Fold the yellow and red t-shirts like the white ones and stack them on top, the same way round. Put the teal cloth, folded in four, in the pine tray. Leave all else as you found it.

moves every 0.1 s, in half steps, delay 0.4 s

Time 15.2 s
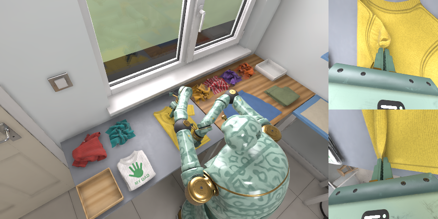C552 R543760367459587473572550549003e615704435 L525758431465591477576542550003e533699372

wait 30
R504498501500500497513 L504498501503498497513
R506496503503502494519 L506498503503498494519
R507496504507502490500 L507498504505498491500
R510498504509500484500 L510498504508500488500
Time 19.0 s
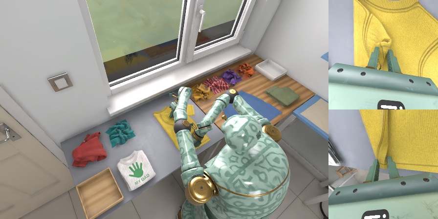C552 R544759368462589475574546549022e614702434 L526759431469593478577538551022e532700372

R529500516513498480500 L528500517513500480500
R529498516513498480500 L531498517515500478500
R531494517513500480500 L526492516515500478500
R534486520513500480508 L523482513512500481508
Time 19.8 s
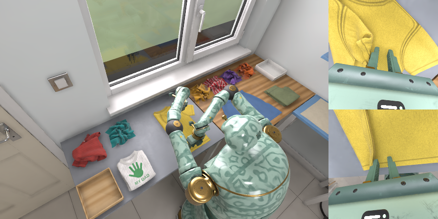C552 R554760374489599492582514555022e607689431 L535758438495600496583506555022e521697369

R573438545 L490438448
R569448541 L487448455
R544470526 L492470474
L497488489
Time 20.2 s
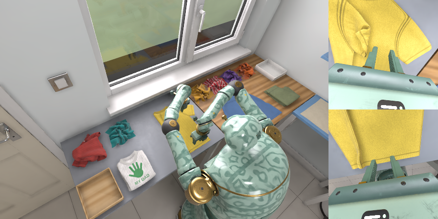C552 R564751381500600500583501555035e614679431 L539749435500600500583500555030e515691367

hold
hold
R484498488501500499497 L489502501500500500497
R466500475501500499492 L476506503500500500493
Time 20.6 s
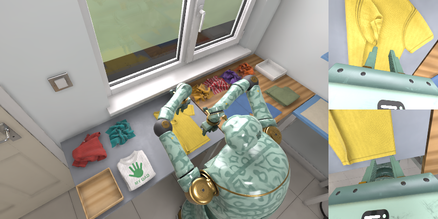C552 R577740389499600499583501555035e632673435 L537739427500600500583500556030e506683361

R447502463500500500500 L463510502
R438504458500500500493 L458514502500498500494
R434508454 L456518504
R430514450499500501493 L455522505501500501493
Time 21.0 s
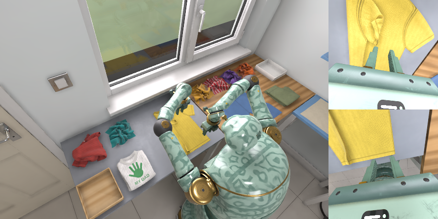C552 R576740389500600500583500555032e630673435 L536739427500600500583500555027e506684361

R431520451 L458526505
R437524454500500503495 L463530505500500500497
R441528458 L472534504
R449532464500500500493 L479532505501500501495
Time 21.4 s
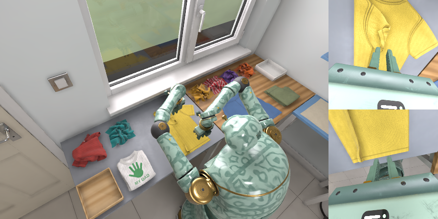C552 R564741380501600500583499555020e614673429 L528742427501600500583500556017e503686359

R460534472 L489534501
R468536479 L494534500
R478540485500500503500 L501534501e503516506
R485544489 L506532503e507512507
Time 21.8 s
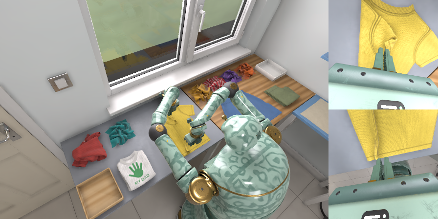C552 R550746371501600500583499555007e599676421 L520748428501600500583500556004e500691359

R493542493 L509528502
R496536496 L509522502500500500500
R501520501 L509512505
R507506504 L513504509
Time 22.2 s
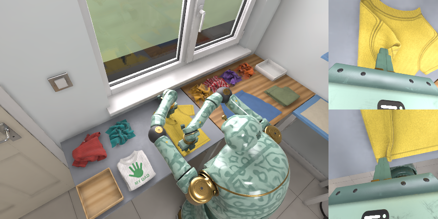C552 R543754366501600501583499555000e591682416 L518756429500600500583500556000e500695359

R513500506 L519498512
R516500509 L523498513
R519500512 L523500516
R522500512 L528500517
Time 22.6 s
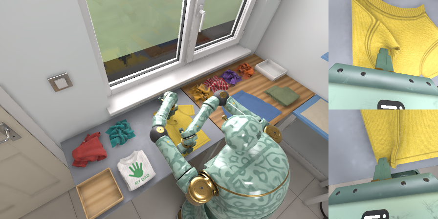C552 R542762365501600501583499555000e589686416 L519761430500600500583500556000e502698360

R525500514 L529498518
R526498516e524504522 L529498518
R529498518 L531500517
R531500517 L531500517
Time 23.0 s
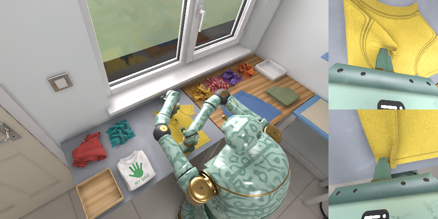C552 R545762367500600500583499555000e591686418 L524761433500600500583500556000e506698363

R532500518 L529498516
R531496520 L528496514
R531486520 L526486513
R532474518500500500510 L525474512501500501510
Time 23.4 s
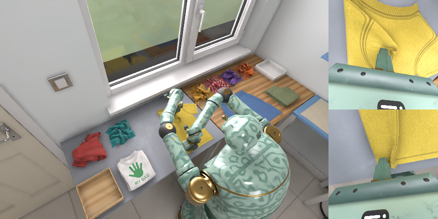C552 R550762371500600500583500555000e596686422 L530761437500600499583500556000e514699366

R535464521500500500508 L517462502501500501508
R541458524501500499514 L509458490500500500504
R542454525 L503456479
R542450525500500500505 L500454470500500500511
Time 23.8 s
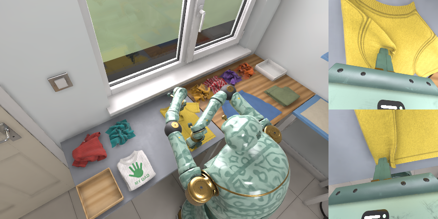C552 R557761375500600500583500555000e602685427 L535760440500600499583500556000e521700369

R542450525 L498452466
R538452524501500499503 L495454463499500499504e459460479
R534458520 L494462465499500499500
R526466516 L494470471
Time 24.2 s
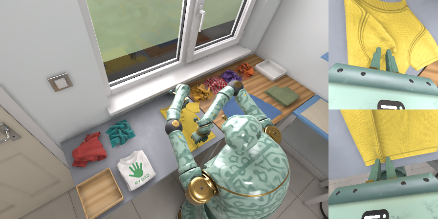C552 R565753380500600500583500555014e612679431 L538752439500600500583500556014e520695369

R516480509 L498482482
hold
hold
hold
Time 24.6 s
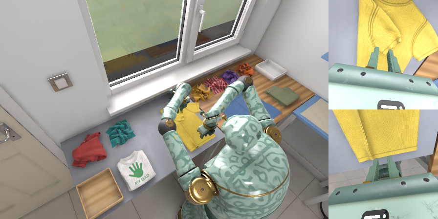C552 R572743385500600501583500555022e624673433 L537743432500600500583500556023e511687364

R487502494 L490502496
R471504487 L480506495
R457510482 L467512495
R451514480 L466518493
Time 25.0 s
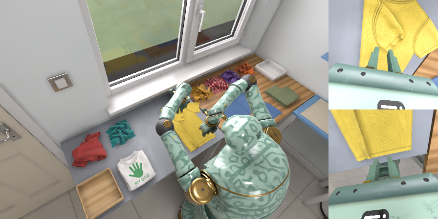C552 R574740387500600501583499555022e627672433 L537741430500600500583500556023e509686363

R448520480499500501500 L464522492
R448526480 L463526493
R454532482 L466532496
R461536483 L470534497
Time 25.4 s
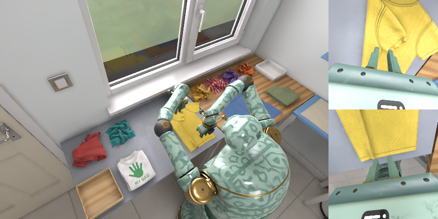C552 R569742385501600501583499555022e621672432 L533742429500600500583500556023e506687362

R474538487 L479536500
R484540491499500501500 L486536501
R491542495 L492536500
R496542496 L493534502
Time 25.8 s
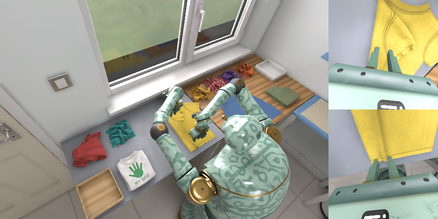C552 R559747381501600500583499555022e610676428 L525748428500600500583500556023e502690359

R497538497 L496530502500502500500
R499530499 L499524501
R501516499 L500512500
R501506499
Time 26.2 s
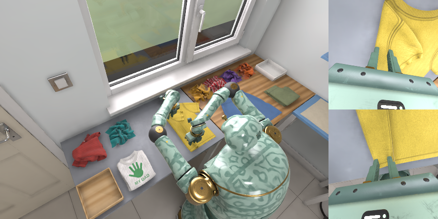C552 R555756379501600500583500555022e604681427 L521756428500600500583500556023e500695359

hold
hold
hold
R496500496 L494498495
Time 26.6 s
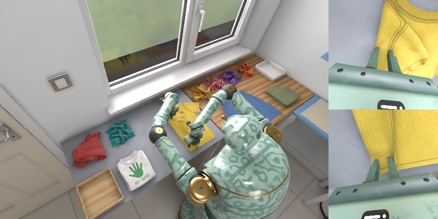C552 R554762378500600500583500555022e603685427 L521761428500600499583500555023e500699359

R488500489 L487498491
R479500484 L480500487
R475500483 L475500483
R471500482 L471500479
R466500478 L468498479
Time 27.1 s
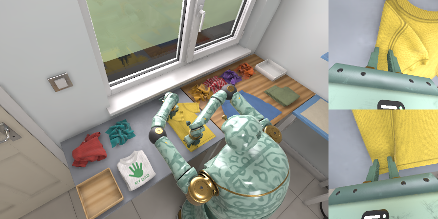C552 R553762378500600500583500555022e602685427 L520761428500600500583500555023e500699359

R465500473 L465500476
R466500475 L465500476
R465500476 L465500476
R466500478 L466500478
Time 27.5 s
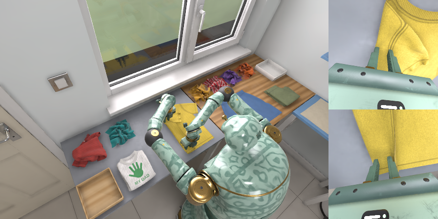C552 R548762374500600500583500555022e598686423 L515761424500600500583500555023e495698355

R469500477 L469500477
R474500481 L474500481501498501500
R478500485 L478498485
R484500488 L484498488
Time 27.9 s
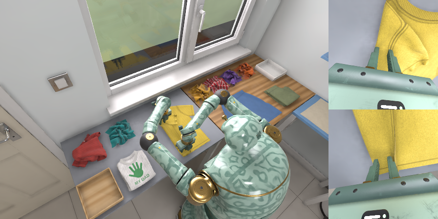C552 R541762369500600500583500555022e591687418 L507761419500600500583500555023e490698350

R491500492 L491500492
hold
L500500500
hold
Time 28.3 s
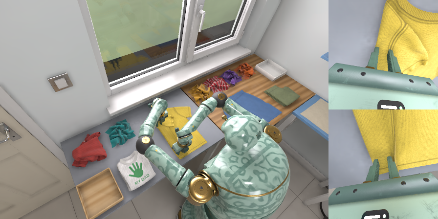C552 R535762366500600500583500555022e586687413 L502761416500600501583500556023e485698346

R500498500 L500498500
R501490501 L500490500
R504482501500498500500 L500482500
R506472503 L501474499
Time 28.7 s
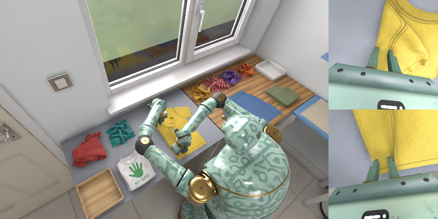C552 R535762365500600500583500555022e585687412 L501761415500600501583500556023e484698345

R507468504 L501472499
R510464507 L500468500499502499500
R515464508 L501468499
R519468512 L503470500
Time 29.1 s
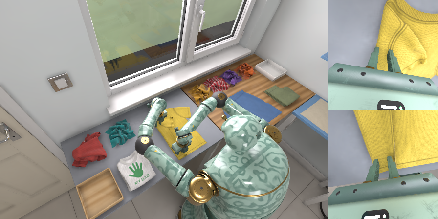C552 R535760366500600500583500556022e586686412 L501759415500600500583500556023e485697345

R522472515 L501474499
R531476520 L501476496
R540480528 L502480491
R551482536 L504480487
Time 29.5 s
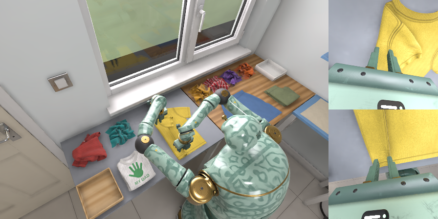C552 R537753367500600500583500556022e589682414 L501753415500600500583500555023e485694345

R563482544 L505482483
R573482550 L507484477
R581484557501500499503e589494548 L509484473499500501503
R584486560e594494542 L511484470
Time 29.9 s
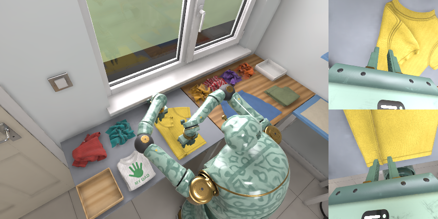C552 R544748372500600500583500556022e595678419 L501748414500600500583500555023e484691344

R585490561 L514486467
R581492557 L518490462
R575494554 L521492462
R561496552 L529496462
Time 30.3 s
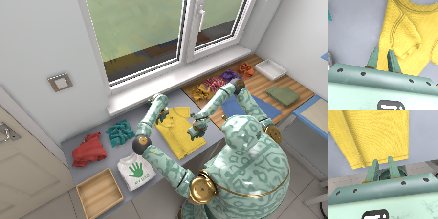C552 R559745384499600500583501556025e611675429 L503745410499600500584501555026e482688341

R545498554 L538498459499500499500
R529500567 L551498452
R514498580 L565498446
R499498591 L578498441
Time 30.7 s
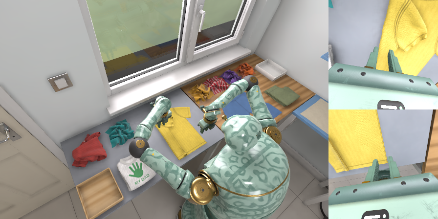C552 R575743396499600500583501556025e631675435 L507743402499600500583501555026e480686336

R489498595 L585498442
R478500596 L588500445
R473500589500500500500 L584500452
R468500577 L577498462
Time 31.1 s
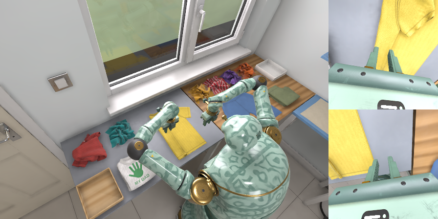C552 R580743411500600499583501556025e645675437 L519743392499600500583501555026e478683333

R465498563 L571498472
R463502550 L569502484
R464506543 L565506494
R468510538 L564508501
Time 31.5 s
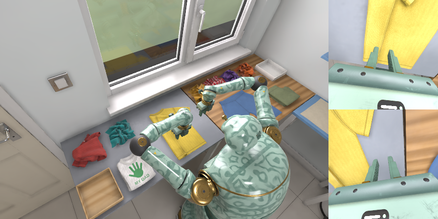C552 R575743430500600499583501556025e646676437 L536743382499600500583501555026e481678335

R468510536 L564510507
R470512533 L564512510
R472514528 L561514513
R474516525500500500500 L557516517
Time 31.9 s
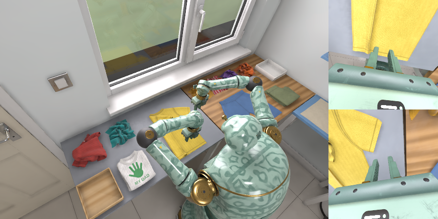C552 R568744441500600499583500556025e640677437 L550744380499600499583501555026e488675343

R477514522 L553514519
R481512518 L546512518
R481510515 L542510516
R484510512 L535510515
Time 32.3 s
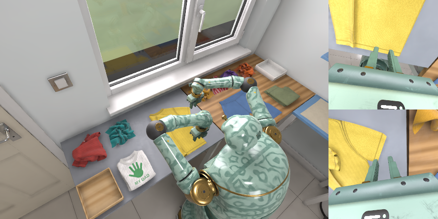C552 R561747447500600500583500556025e633680437 L563747383499600499583501555026e498674352

R486508509 L528508514
L516504506
hold
hold
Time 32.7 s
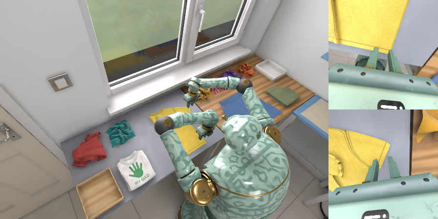C552 R557750451501600500583500556025e627682437 L573749387499600499583501555026e507676359

L500500500
R500502500 L500502500
R500512500 L501510499e499516504
R503524500 L501522499501500499497
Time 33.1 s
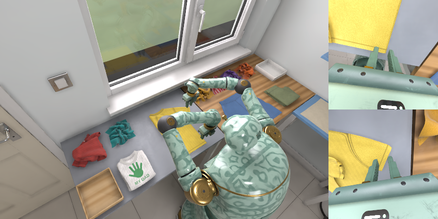C552 R556751452501600500583500556025e625683436 L575750388500600499583501555026e511677361

R503536500501502501500 L504536498
R506542500500502503497 L504542498
R504538498 L504538498501498501500
R503530500 L501530499
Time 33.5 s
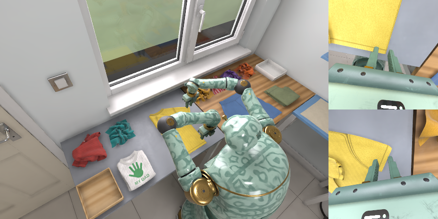C552 R556753452500600500583500556025e625684436 L576752388500600499584501555026e510678362

R501516499 L501516499
hold
hold
hold
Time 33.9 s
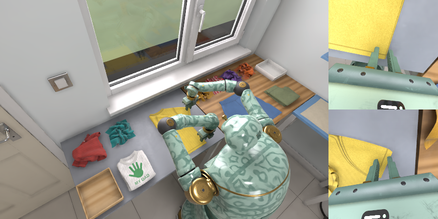C552 R557761452499600500583501555022e626688438 L576760388500600500583500556023e511684363

R500500500
hold
hold
hold
hold
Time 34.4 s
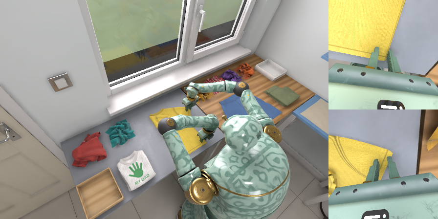C552 R557762452499600500583501555022e626689438 L576762388500600500583500556023e511685364

R501502499 L501502499
R501504499 L501504499
R501506499 L501506499
R500506500 L500506500
R500506500
hold
R501508499
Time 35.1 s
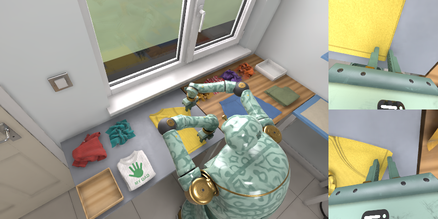C552 R557763452499600500583501555022e626690438 L576762388500600500583500556023e511685364

L501504499
R501506499
R500506500500500500496 L499504499501500499496
R499506499
R497506497500500500496 L497504497499500499492
R496506496 L497504497
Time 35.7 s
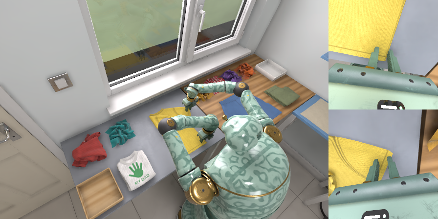C552 R557763452499600500583501555022e626690438 L576762388500600500583500556023e511685364

R496504496500500500495 L496504496500500500497
R496504496 L496504496
R496506496500500500497 L496504496500500500497
R496506496 L496504496
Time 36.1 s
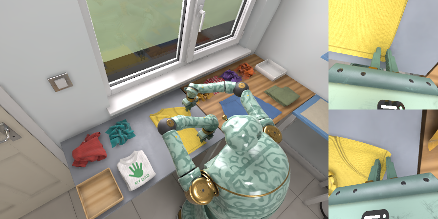C552 R557763452499600500583500555015e625690438 L576762388500600500583500556014e511685364

R496504496497500500495 L496504496500500500495
L496506496
R497506497
L497504497
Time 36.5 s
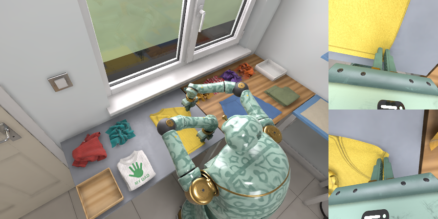C552 R556763452499600501584500555005e624690437 L575762387500600500583500556006e510685363

hold
hold
hold
hold
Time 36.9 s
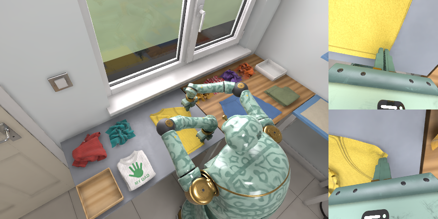C552 R555763451499600500584501555000e624690437 L575762387500600501583500556003e509685363

R498498496
R498488496500498500500
R500480497501498499500
R501476496501498499522
R501480496
R501486496500500500534
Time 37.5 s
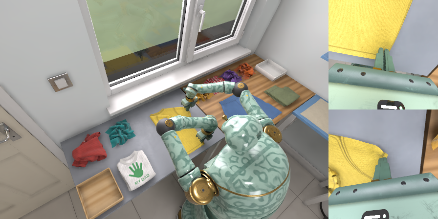C552 R555763451500600500584501555000e624690437 L574762387500600501583500556003e509685363

R501490499
R501492499
hold
hold
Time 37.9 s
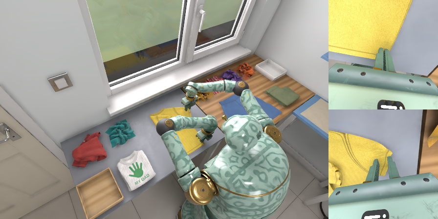C552 R555759450500600500583500556033e624687437 L574762387500600501583500556003e509685363

hold
R497510497
R494520497
R491524498
R491522498499500501500
